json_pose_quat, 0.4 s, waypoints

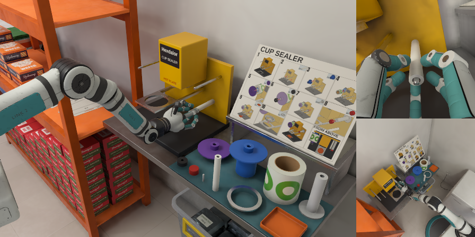R 903 148 915, 99 14 -4, 0 -28 -96, 36, tips 0 -26 147, 25 -8 147, 16 21 147, -15 21 146, -24 -8 147. Base. Camera 176 -769 1619, 49 69 -53, 81 -58 0
{"arm": {"position": [0.903, 0.148, 0.915], "rotation": [0.453, -0.608, 0.391, -0.523], "gripper": 0.036, "thumb": [0.000, -0.026, 0.147], "index": [0.025, -0.008, 0.147], "middle": [0.016, 0.021, 0.147], "ring": [-0.015, 0.021, 0.146], "little": [-0.024, -0.008, 0.147]}, "base": [0.000, 0.000, 0.000]}

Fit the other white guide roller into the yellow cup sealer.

{"arm": {"position": [0.857, 0.123, 0.919], "rotation": [0.416, -0.641, 0.400, -0.507], "gripper": 0.042, "thumb": [0.000, -0.029, 0.147], "index": [0.028, -0.009, 0.147], "middle": [0.018, 0.024, 0.147], "ring": [-0.017, 0.024, 0.146], "little": [-0.027, -0.009, 0.147]}, "base": [0.000, 0.000, 0.001]}
